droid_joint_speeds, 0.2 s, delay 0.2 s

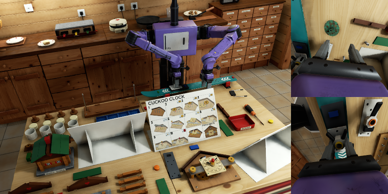R joints 115 23 57 116 83 71 -36, 378 -48 91, 0 0 -100, 98 18 0, 35. L joints 109 32 63 90 -47 -88 -2, 527 138 140, 0 0 -100, 98 17 0, 61. Torso joints 740. Base. Camera 1932 -328 1078, -82 2 -57, 7 100 -6

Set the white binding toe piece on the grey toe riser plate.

[-0.05, -0.01, -0.03, -0.01, -0.04, -0.05, 0.03, 1.00, 0.00, 0.00, 0.00, 0.00, 0.00, 0.00, 0.00, 0.35, 0.000, 0.000, 0.000, 0.00]
